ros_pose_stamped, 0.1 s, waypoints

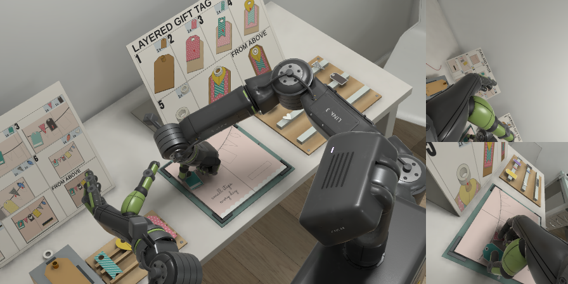R 531 -205 11, 12 12 -99, -28 -95 -15, 16, tips 17 25 106, 17 68 108, 6 44 74, -10 40 66, -21 39 59. L 417 131 456, 52 -85 5, -83 -48 27, 96, tips 15 12 123, 21 -106 124, 4 -106 125, -13 -107 122, -28 -104 102. Base. Camera -157 639 1389, 39 -52 -76, -84 -55 -5
right_pose: {position: {x: 0.5310, y: -0.2053, z: 0.0112}, orientation: {x: -0.986, y: 0.146, z: -0.049, w: 0.069}}
right_gripper: {position: 0.0157}
right_thumb: {thumb_x: 0.0169, thumb_y: 0.0251, thumb_z: 0.1062}
right_index: {index_x: 0.0171, index_y: 0.0682, index_z: 0.1078}
right_middle: {middle_x: 0.0063, middle_y: 0.0435, middle_z: 0.0742}
right_ring: {ring_x: -0.0098, ring_y: 0.0403, ring_z: 0.0656}
right_little: {little_x: -0.0212, little_y: 0.0391, little_z: 0.0595}
left_pose: {position: {x: 0.4166, y: 0.1306, z: 0.4558}, orientation: {x: 0.640, y: -0.252, z: 0.577, w: 0.441}}
left_gripper: {position: 0.0960}
left_thumb: {thumb_x: 0.0151, thumb_y: 0.0120, thumb_z: 0.1231}
left_index: {index_x: 0.0211, index_y: -0.1056, index_z: 0.1242}
left_middle: {middle_x: 0.0039, middle_y: -0.1062, middle_z: 0.1253}
left_ring: {ring_x: -0.0126, ring_y: -0.1069, ring_z: 0.1215}
left_little: {little_x: -0.0281, little_y: -0.1044, little_z: 0.1022}
base: {forward: 0.0000, left: 0.0000, turn_left: 0.000}

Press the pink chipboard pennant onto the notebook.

right_pose: {position: {x: 0.5305, y: -0.2031, z: 0.0021}, orientation: {x: -0.985, y: 0.147, z: -0.050, w: 0.072}}
right_gripper: {position: 0.0158}
right_thumb: {thumb_x: 0.0169, thumb_y: 0.0249, thumb_z: 0.1062}
right_index: {index_x: 0.0169, index_y: 0.0682, index_z: 0.1071}
right_middle: {middle_x: 0.0062, middle_y: 0.0436, middle_z: 0.0738}
right_ring: {ring_x: -0.0098, ring_y: 0.0404, ring_z: 0.0653}
right_little: {little_x: -0.0209, little_y: 0.0391, little_z: 0.0594}
left_pose: {position: {x: 0.4171, y: 0.1306, z: 0.4556}, orientation: {x: 0.640, y: -0.252, z: 0.577, w: 0.441}}
